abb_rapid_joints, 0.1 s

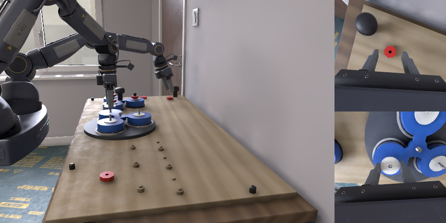R joints -28 43 7 96 -26 56 44, 428 19 95, 0 0 -100, 14 -99 0, 43. L joints 8 64 -13 32 -9 60 3, 738 376 77, 33 9 -94, 25 -97 0, 53. Torso joints 519. Base. Camera 448 -1061 358, 18 95 -27, 98 -19 0
T_ROB_R: MoveAbsJ [-28.2,42.5,7.5,95.7,-26.3,56.5,43.6], vmax, fine, tool0;
T_ROB_R: g_MoveTo 43.5;
T_ROB_L: MoveAbsJ [7.9,64.3,-13.4,31.6,-8.6,60.0,2.5], vmax, fine, tool0;
T_ROB_L: g_MoveTo 52.7;
Set_torso [518.6];
Set_base [0.0,0.0,0.0];

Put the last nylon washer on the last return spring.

T_ROB_R: MoveAbsJ [-27.3,42.7,8.7,95.8,-27.3,56.5,44.3], vmax, fine, tool0;
T_ROB_R: g_MoveTo 33.6;
T_ROB_L: MoveAbsJ [7.8,64.2,-13.4,31.6,-8.6,60.1,2.5], vmax, fine, tool0;
